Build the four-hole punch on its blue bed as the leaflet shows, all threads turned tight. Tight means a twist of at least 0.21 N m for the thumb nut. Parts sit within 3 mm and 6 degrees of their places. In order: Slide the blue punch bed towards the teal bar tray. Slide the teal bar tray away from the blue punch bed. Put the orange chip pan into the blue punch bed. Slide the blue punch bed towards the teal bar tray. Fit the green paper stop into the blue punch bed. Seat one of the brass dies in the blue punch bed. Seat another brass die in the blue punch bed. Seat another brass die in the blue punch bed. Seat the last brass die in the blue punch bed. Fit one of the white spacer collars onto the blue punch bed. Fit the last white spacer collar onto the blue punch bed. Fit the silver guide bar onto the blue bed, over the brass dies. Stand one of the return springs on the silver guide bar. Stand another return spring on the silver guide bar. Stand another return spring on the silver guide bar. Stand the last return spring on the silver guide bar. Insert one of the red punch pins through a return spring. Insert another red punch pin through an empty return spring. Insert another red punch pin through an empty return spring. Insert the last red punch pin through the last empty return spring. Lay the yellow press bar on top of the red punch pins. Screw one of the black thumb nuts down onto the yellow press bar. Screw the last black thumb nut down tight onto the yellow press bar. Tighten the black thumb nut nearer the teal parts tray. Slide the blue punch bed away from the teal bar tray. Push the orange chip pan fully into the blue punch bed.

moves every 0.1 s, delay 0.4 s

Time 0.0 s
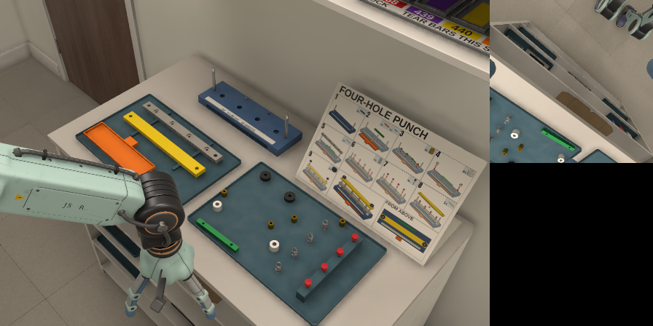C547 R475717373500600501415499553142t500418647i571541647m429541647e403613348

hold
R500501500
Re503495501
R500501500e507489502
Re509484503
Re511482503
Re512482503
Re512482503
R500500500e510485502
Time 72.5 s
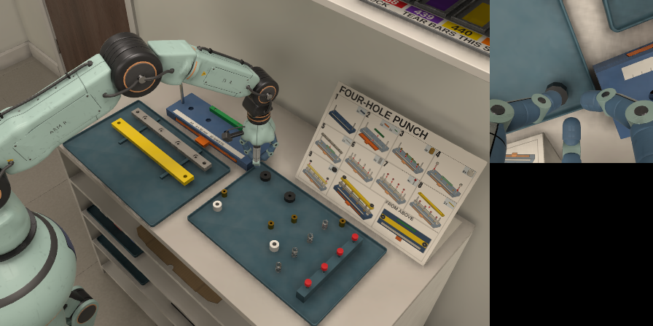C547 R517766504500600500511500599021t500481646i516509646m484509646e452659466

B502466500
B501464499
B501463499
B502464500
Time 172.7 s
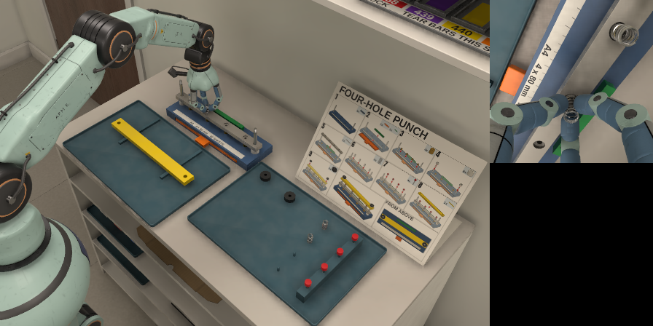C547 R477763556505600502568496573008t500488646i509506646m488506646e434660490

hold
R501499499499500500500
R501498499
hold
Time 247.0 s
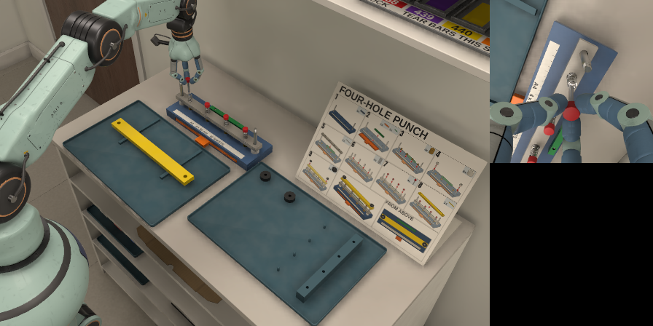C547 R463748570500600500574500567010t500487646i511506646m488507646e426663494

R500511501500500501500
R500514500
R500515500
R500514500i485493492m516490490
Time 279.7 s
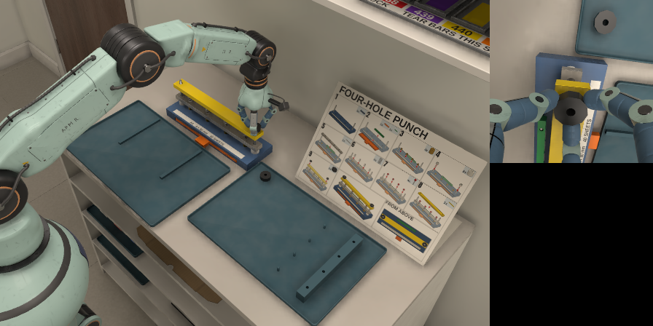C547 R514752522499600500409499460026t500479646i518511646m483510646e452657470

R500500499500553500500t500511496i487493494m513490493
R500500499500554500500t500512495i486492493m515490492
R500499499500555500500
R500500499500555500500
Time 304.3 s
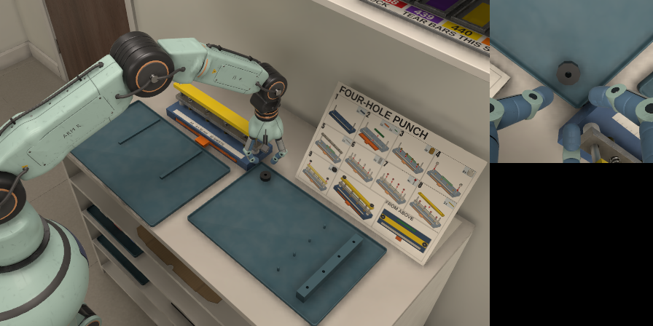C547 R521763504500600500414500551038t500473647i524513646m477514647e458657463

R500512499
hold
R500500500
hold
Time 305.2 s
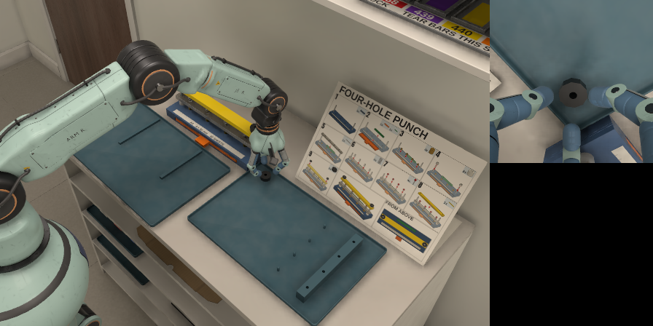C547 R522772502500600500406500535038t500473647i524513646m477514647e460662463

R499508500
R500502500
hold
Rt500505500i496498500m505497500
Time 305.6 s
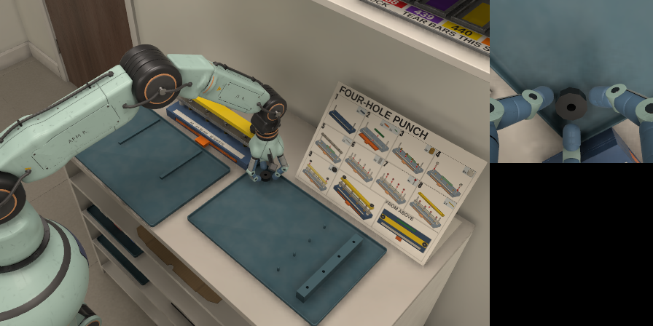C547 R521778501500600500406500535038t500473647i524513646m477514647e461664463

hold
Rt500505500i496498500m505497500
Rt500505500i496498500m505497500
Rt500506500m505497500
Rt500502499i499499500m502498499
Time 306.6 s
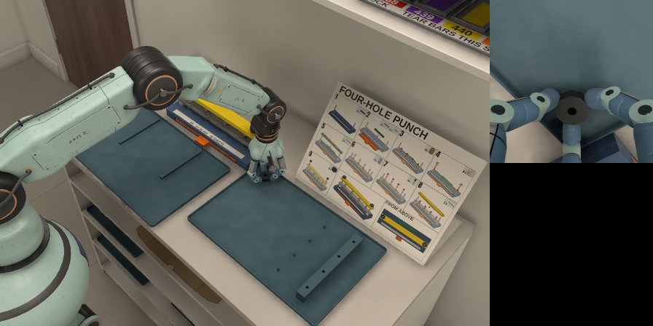C547 R521779501500600500406500535027t500479648i519511647m482511648e461666463

hold
hold
R498491499
R494482499500499500500
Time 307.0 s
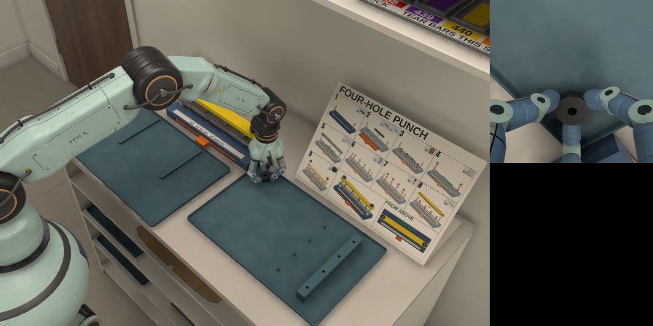C547 R521779501500600500406500535025t500480647i519511646m483510646e461666463

R483482499500494500500
R472488501500489501500
R466489508500485501500
R463487515499483500500i489493495
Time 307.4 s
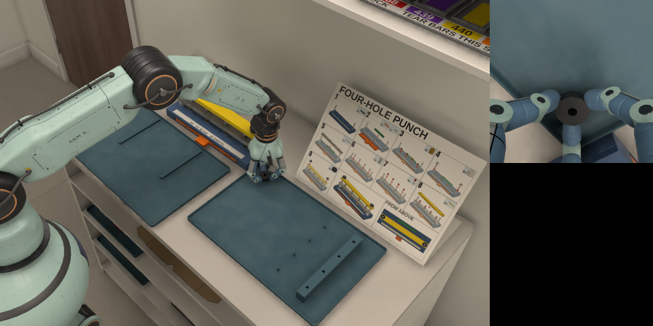C547 R520776501500600500406500535025t500480646i519511646m483510646e460662463

R461483523499482500500
R462481529500483501500
R464480533500484501500
R466479536500484500500i488493495m512493495
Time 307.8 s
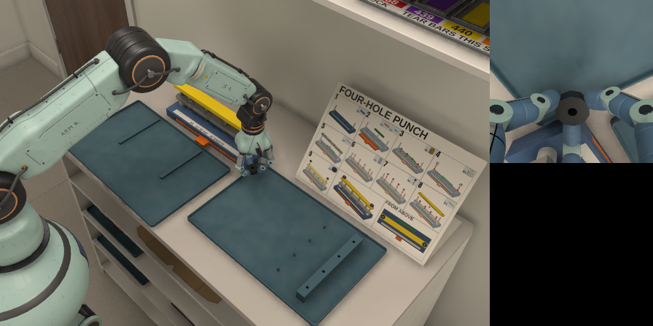C547 R508770503500600500401500517025t500480646i519511646m483510646e452650465

R468480539500484500500i488494495m511494495
R471481540500485501500
R471483541500485501500
R472484542500485501500
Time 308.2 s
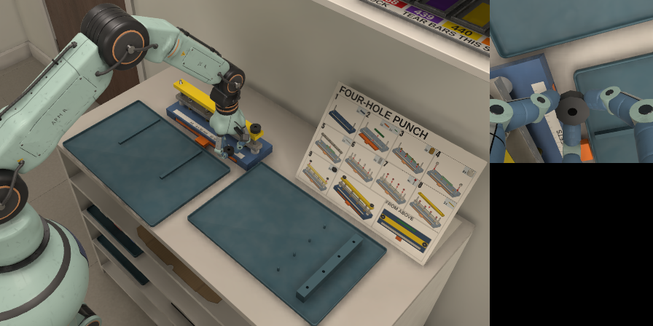C547 R493763514500600500400500494025t500480646i519511646m483510646e445644469

R473485544500485500500
R475486544500485500500i488493494m512493494
R475487545500483501500
R476488545500483501500
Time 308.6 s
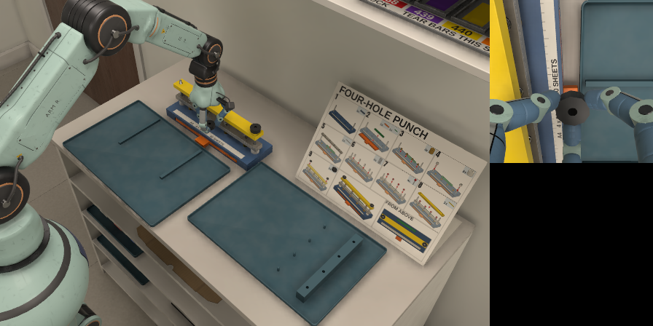C547 R480755531500600500404500471025t500480646i519511646m483510646e435641476

R478490544501483500500
R479490543501482500500i488493495m511494495
R482492539500484500500i488493494m512493494
R486496534500488500500t500510495i486492493m514492493
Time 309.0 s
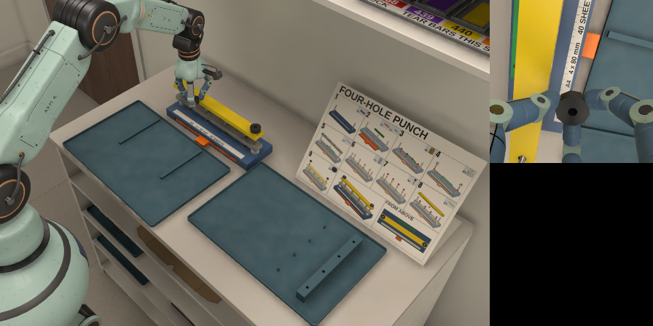C547 R468748551500600499415500448025t500480646i519511646m483510646e428646484

R491505522501493500500t500512494i484491492m515491492
R495511511m516491492
R499508505t500510496i486492493m514493493
Rt500508497i488493495m511494495
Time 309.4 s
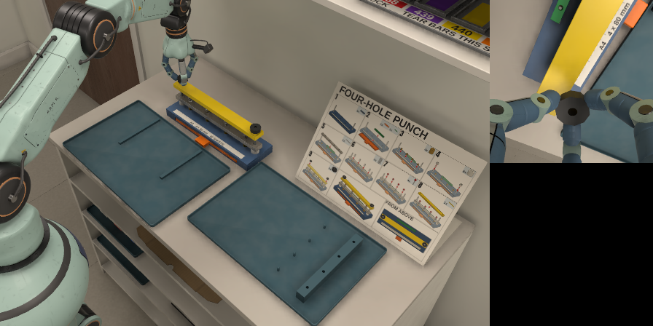C547 R458744569500600499431500428025t500480646i519511646m483510646e423658494

hold
hold
R501504500
R501508501
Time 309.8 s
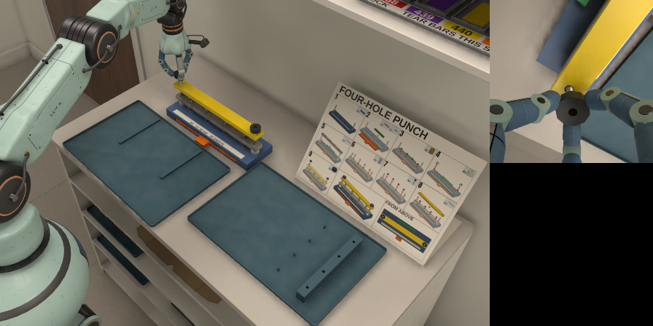C547 R456747576500600500436500423025t500480646i519511646m483510646e422667497

hold
R500502500
hold
hold
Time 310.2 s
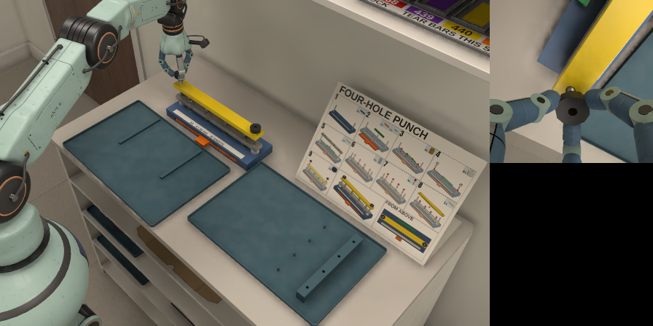C547 R456748576500600500435500424025t500480646i519511646m483510646e422668498

hold
R500500501
hold
hold
hold
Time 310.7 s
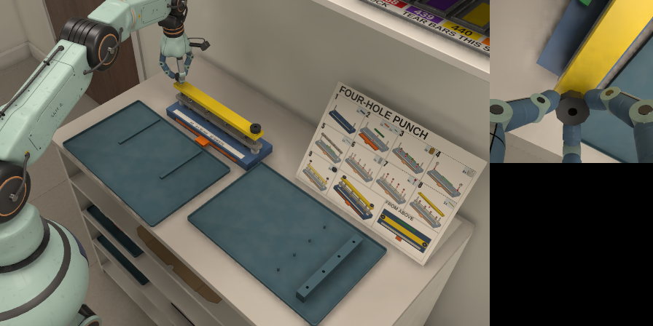C547 R456749576500600500435500424025t500480646i519511646m483510646e422668498

R500501500
R500503500
R500505500
R500506500
R500506500
R500505500
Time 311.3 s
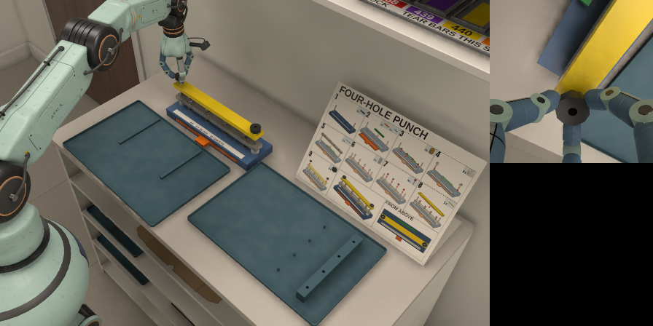C547 R456749576500600500435500424025t500480646i519511646m483510646e422669498

R500500500i487493493m512494494
Rt501510496i486492493m513494494
R500500500
hold
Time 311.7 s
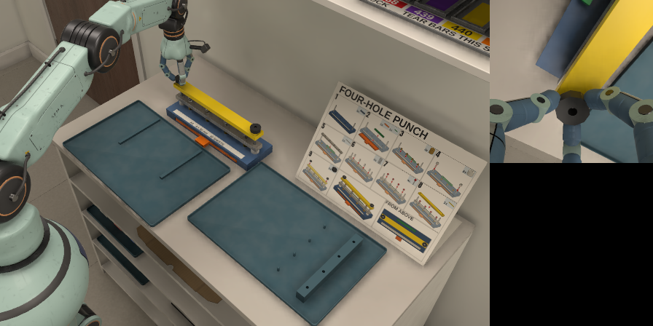C547 R456751576500600500435500424025t500480646i519511646m483510646e423670498

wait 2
R499500500500523500500t501508496i488493494m511495495
R499500500500545500500
R500500500500552500500t501509496i486494494m511494495
R500500500500553500500t501511496i485494493m513493494
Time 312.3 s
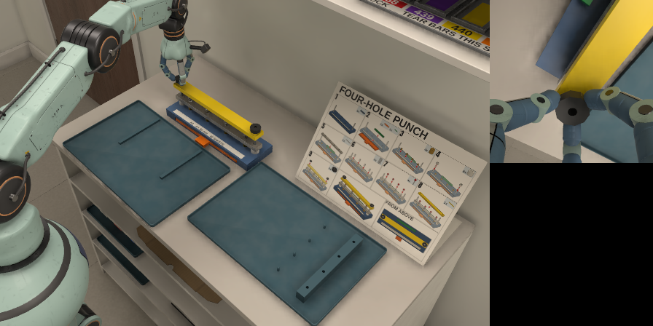C547 R456751576500600500435500424025t500480646i519511646m483510646e423670498

R499500500501554500500t501513495i483493492m514492493
R499500500501553500500t501513494i483492491m515492492
R499500499500553500500t501513494
R499500500500554500500t501513494
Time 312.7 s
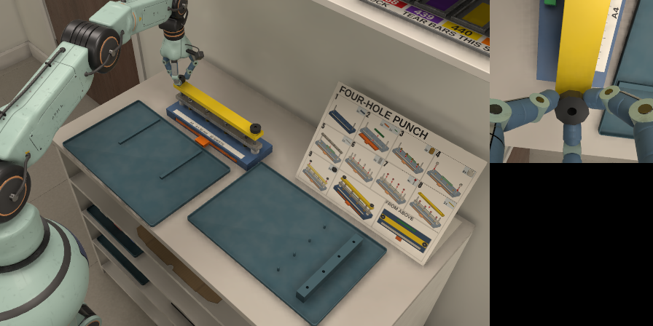C547 R456751576500600500403500478025t500479646i519510646m483510646e423671498

R499500500501553500500
R498500500501554500500
R498500500500554500500
R498500500500553500500
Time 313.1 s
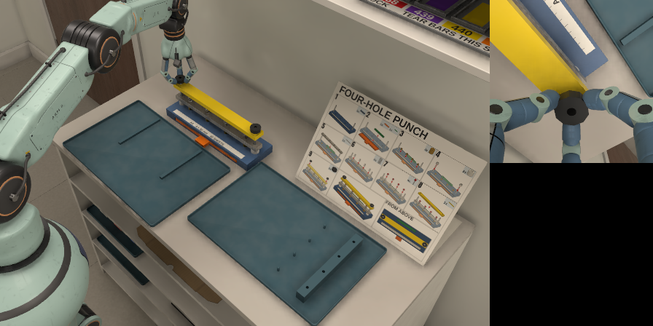C547 R456751576500600500412500548025t500479646i518510646m483510646e423670498

R498500501501552500500
R498500501501554500500
R498500501501553500500
R498500501501554500500
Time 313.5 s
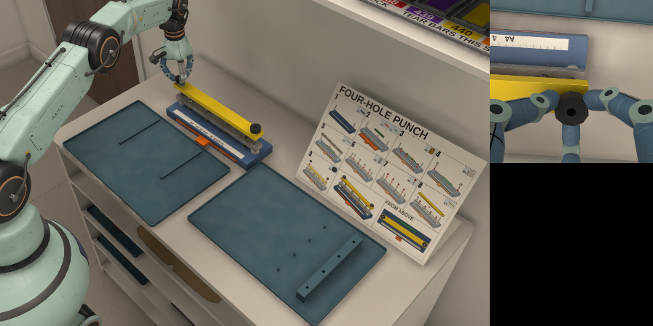C547 R456751576500600500475500597025t500479646i518510645m483510646e423670498

R498500501501553500500
R499500501501553500500t501512495i485490492m518493492
R499500502501554500500
R499500502501554500500
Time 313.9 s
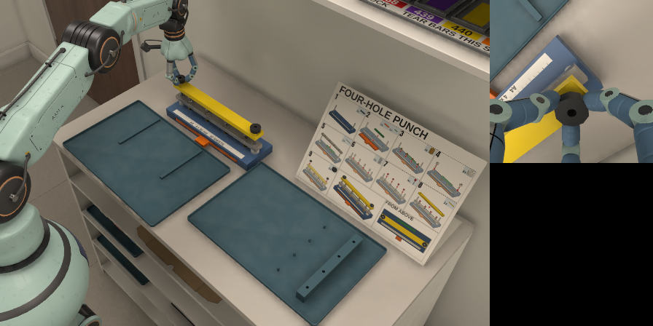C547 R456751576500600500561500579025t500480646i517511645m482510646e423670498

R499500502501554500500
R499500502501554500500
R500500501501552500500
R500500501501553500500
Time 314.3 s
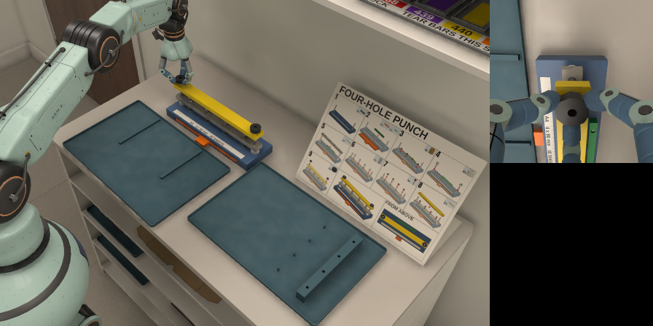C547 R456752576500600500598500520025t500480646i518511645m482511647e423670498

R500500501500553500500
R500500501500554500500
R500500501500554499500t501511495i483491492m516491492
R500500501501550499500
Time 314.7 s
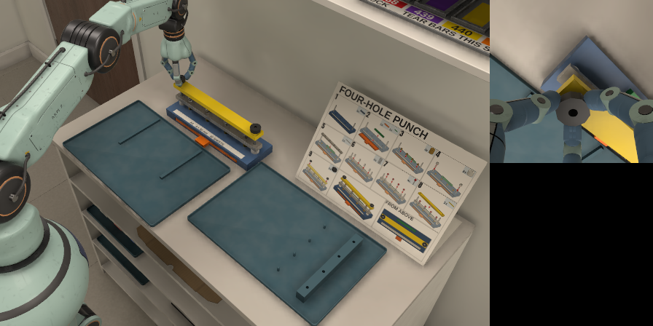C547 R456752576500600500575500434025t500480646i518511646m483511647e423670498

R500500500501531500500
R500500500500510500500
Rt501509496i484493492m512492493
R500500500500500500500t501507497i487494494m510493495
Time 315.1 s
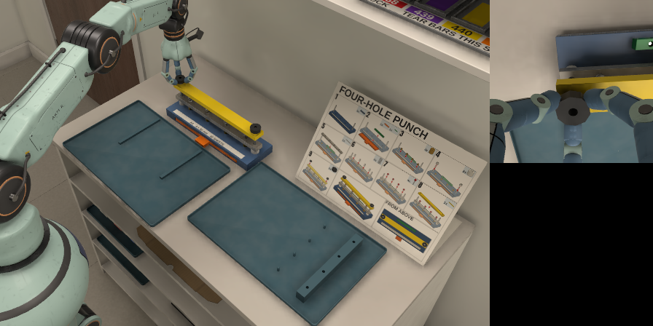C547 R456752576500600500504500400025t500480646i519511646m484511646e422670498

Rt501506498i490496496m507495497
R500500500500499500500t500502499i497498499m503499499
R500500500500495500500t500499500i501500500m500501500
R500500500500476500500t500497500i503501500m498502500
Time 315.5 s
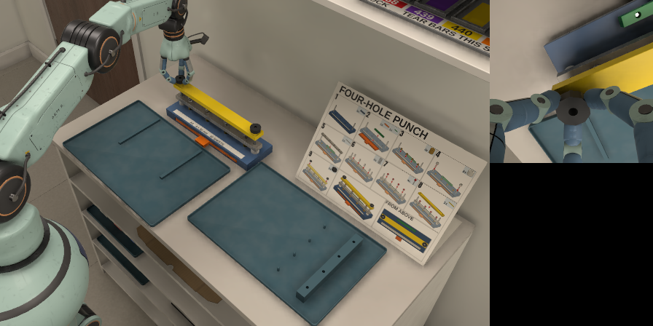C547 R456752576500600500486500401025t500480646i519511646m484511646e423670498

R500501500500456500500t500496500i503502500m497502500
R500501500499448500500t500497500i503501500
R500500500499447500500
R500500500500446500500i500499500m498501500
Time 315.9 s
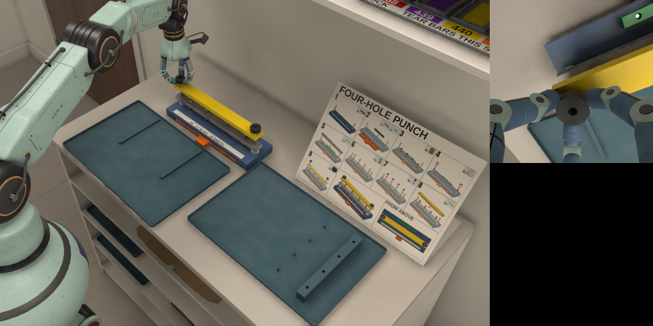C547 R456751576500600500489500401027t500479646i520511646m482511647e423670498

R500500500500447501500t500499500i499500500m498501500
R501500500499447500500m498500500
R501500500499447500500t500499500
R500500500500446500500
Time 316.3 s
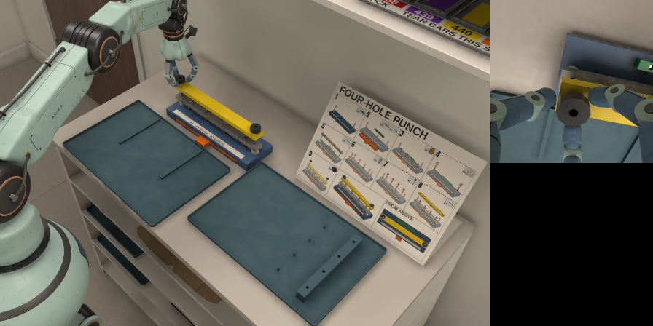C547 R456752576500600500567500426035t500475646i523513647m480513647e422670498

R500500500500446501500
R500499500499446500500
R500500500499447500500
R499500500499447500500
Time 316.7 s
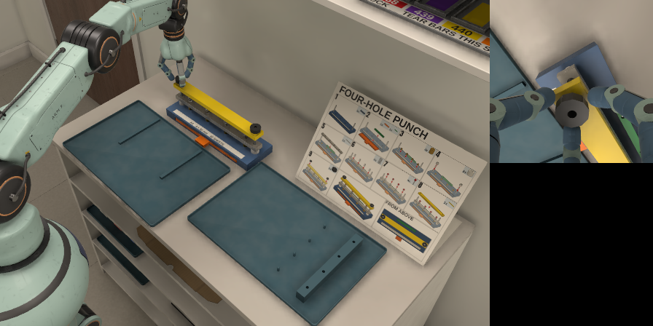C547 R456752576500600500599500487036t500474646i523513646m478513647e422670498

R500500500500447500500
R500500500500446501500
R500500500499446500500
R500501500499446500500
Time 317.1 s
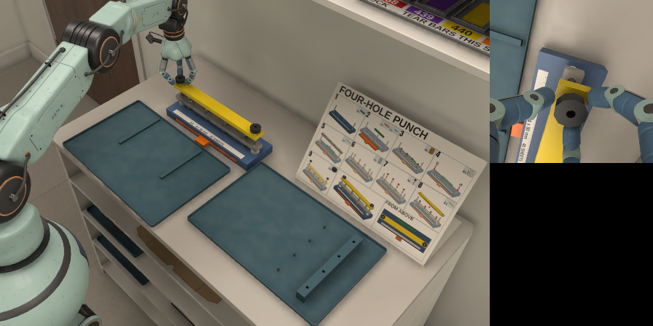C547 R456752576500600500570500571036t500474646i522513646m478513647e422670498

R500500500499447500500
R500500500500447500500
R500500500500446500500
R500500500499446500500
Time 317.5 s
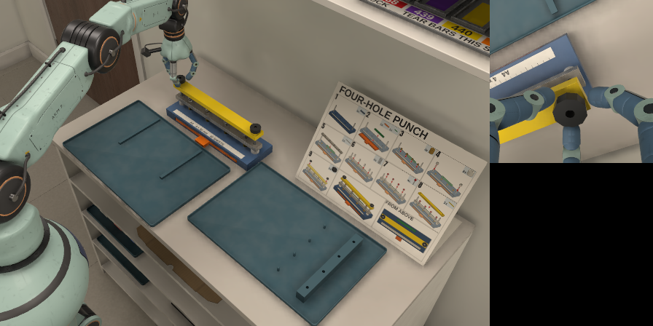C547 R456752576500600500495500600036t500474646i522513646m478513647e423670498

R500500500499446500500
R500500500499447500500
R500500500500446500500
R500500500500447500500
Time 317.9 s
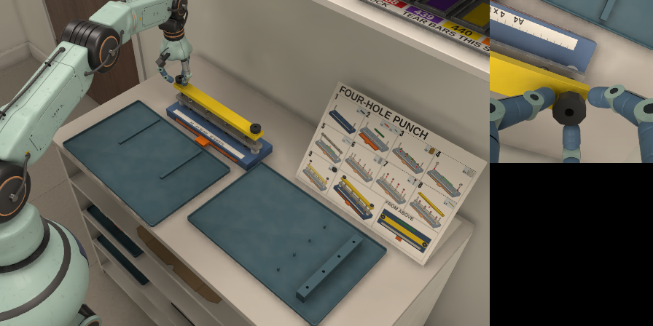C547 R456752576500600500431500572036t500474646i522513646m478513647e423670498

R500499500499446500500
R500500500499447500500
R500501500500450500500
R500500500500470500500
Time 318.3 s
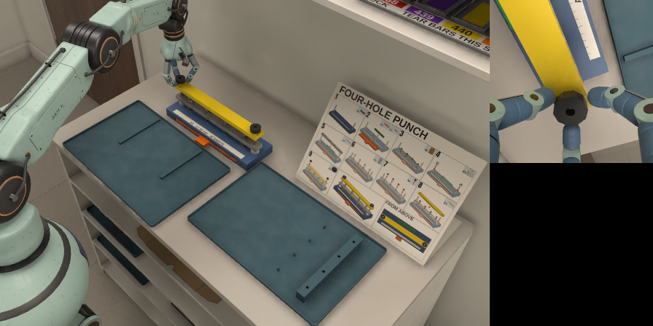C547 R456752576500600500400500499036t500474646i522513646m478513647e422670498

R500499500500489500500
R500500500
hold
hold
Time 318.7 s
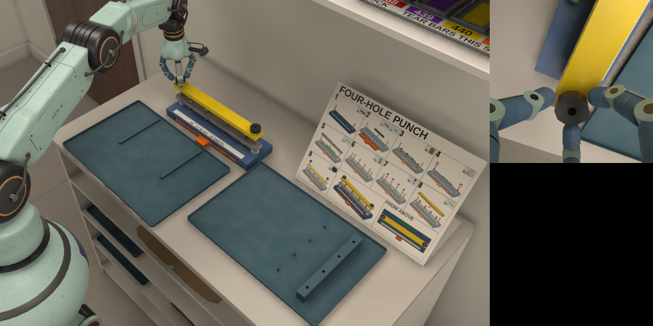C547 R456752576500600500431500428036t500474646i522513646m478513647e422670498

R501500499
R501499499t500504500i496498500m505497500
hold
Rt500504500i496498500m505497499
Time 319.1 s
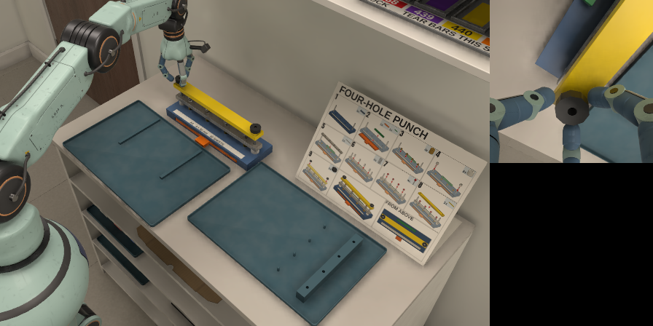C547 R456752576500600500438500421036t500474646i522513646m478513647e422670498

Rt500504500i496497500m501499499
Rt500501500i499499500m503498499
Rt500505498i493496497m509495497
Rt500509496i488493494m514492494
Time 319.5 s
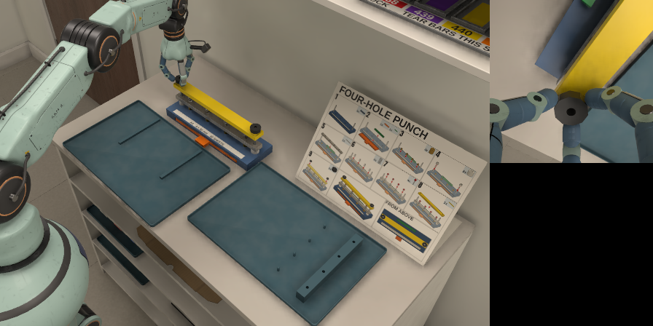C547 R456751576500600500438500421028t500478647i519511647m481511647e423669498

hold
R501500500500504500500m512493494
R501500500500523500500
R501500500500543500500m511492494
R501500500500551500500t500509496i487493493m513491493
R501500500501554500500t500510495i486492492m514490492
R500500500501553500500t500512495i484491492m516489491
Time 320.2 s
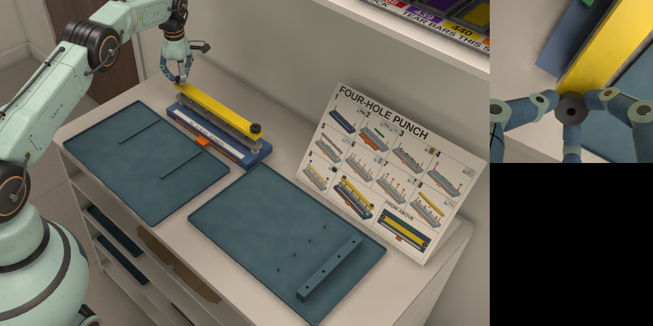C547 R456751576500600500432500426025t500479646i518510646m483511647e423670498

R500500499500553500500t500511495
R500500499500555500500
R500500500500554500500i485491492
R500500499500554500500
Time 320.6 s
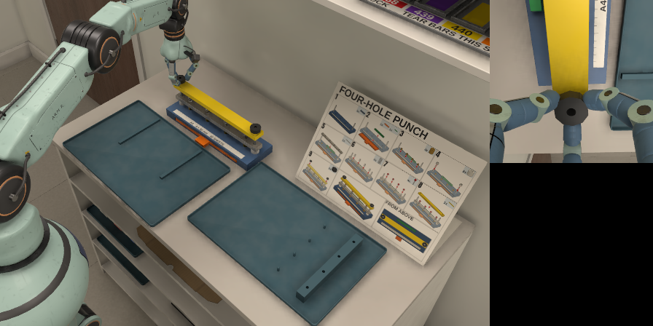C547 R456751576500600500400500495025t500479646i518510646m483511647e423670498

R500500499500553500500
R500500499500553500500
R500500499501554500500
R500500499501554500500
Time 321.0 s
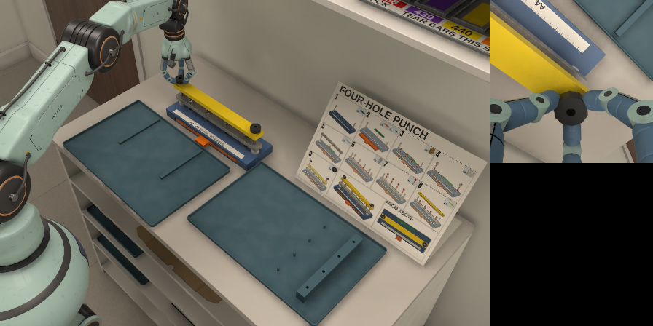C547 R456752576500600500429500570025t500479646i517510646m483511647e423670498

R500500499500553500500
R500500500500554500500
R500500500500553500500m515488491
R499500500500554500500
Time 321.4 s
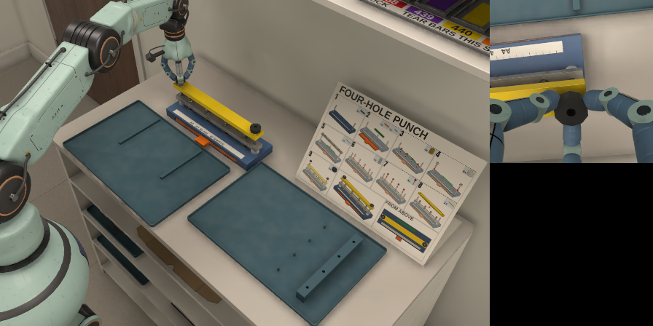C547 R456752576500600500503500600025t500480646i517511646m483511647e423670498

R499500500501553500500
R500500500501554499500
R500500500500554500500
R499500500500554500500
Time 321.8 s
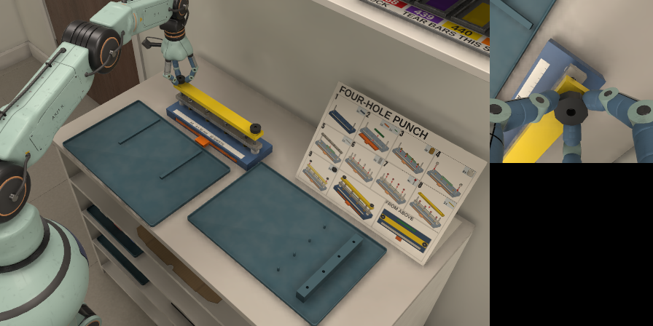C547 R456752576500600500575500566025t500479646i517510646m483511647e423671498

R499500500501553500500
R499500500501553499500
R500500500500555499500
R500500501500554500500
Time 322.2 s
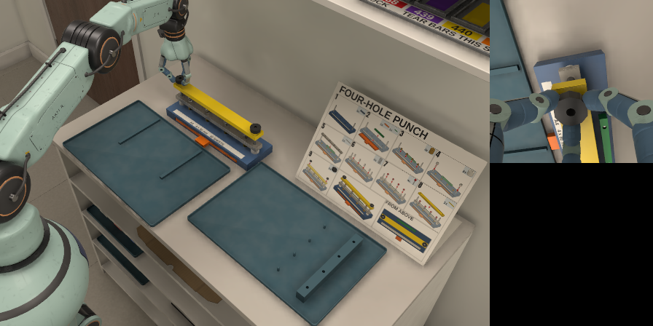C547 R456752576500600500600500500025t500479646i517510646m483510647e423671498

R500500500501553500500
R500500500501553500500
R500500501500549500500
R500500501500530500500
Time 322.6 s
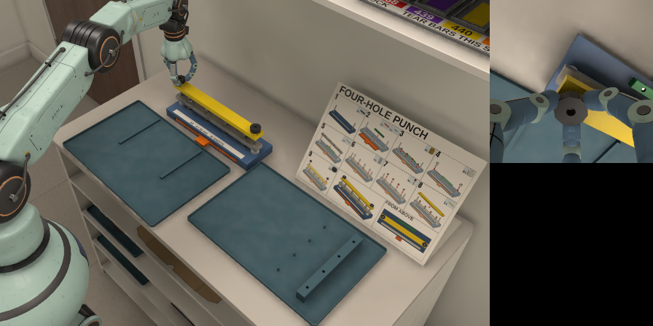C547 R456752576500600500560500420025t500479646i517510646m483510647e423671498

R500500500500511499500
hold
Rt500510496i488492494m513490493
R500500501500499500500t500506498i493495497m508493496
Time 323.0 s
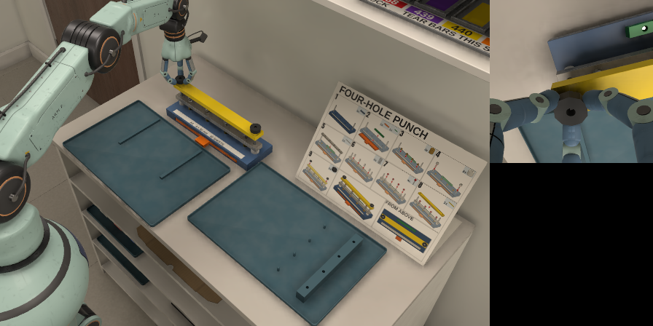C547 R456752576500600500495500400025t500479646i517510646m483510646e423670498

R500500501500498500500t500502499i497498499m503498499
R501500500500494500500t500499500i501500500m499500500
R501500500500476500500t500497500i502501500m498501500
R500500500500457500500t500496500i503501500m498502500
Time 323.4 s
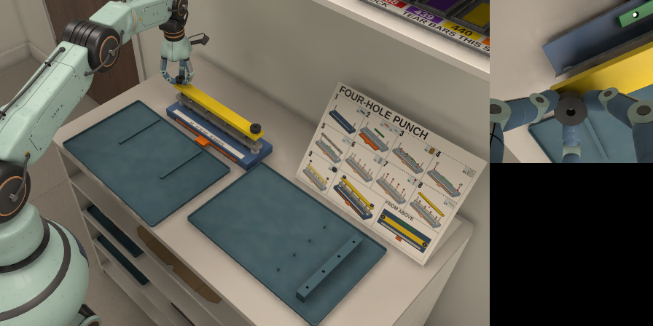C547 R456752576500600500485500401025t500479646i517510646m483510647e423670498

R500500500499448500500
R500500500499447500500t500499500i502501500m498502500
R500501500499446501500i502501500m498501500
R500500500500445501500
